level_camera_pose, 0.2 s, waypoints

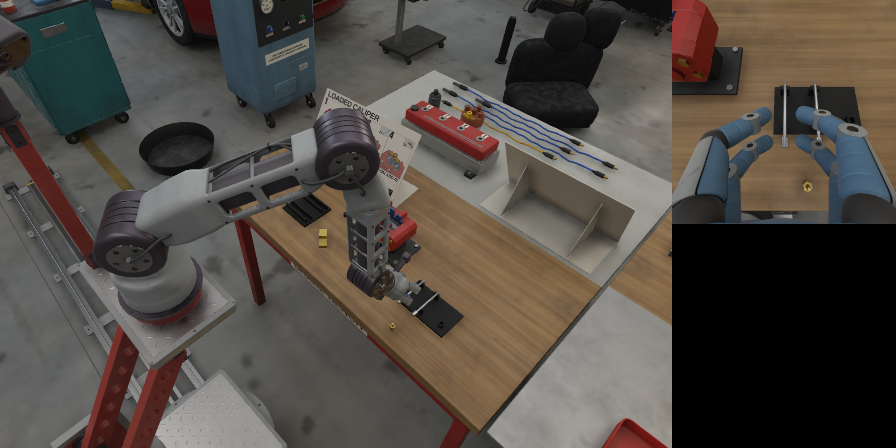R 184 1052 724, 46 79 42, 69 -1 -72, 26, tips 18 -21 147, 18 21 147, -18 21 147, -18 -21 146. Base. Camera 1149, 0 74 67, 100 1 0
R546763431546579542569499428026t500500500i500500500m500500500r500500500 B500500500

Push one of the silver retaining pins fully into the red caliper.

R546764430546577543567501426026
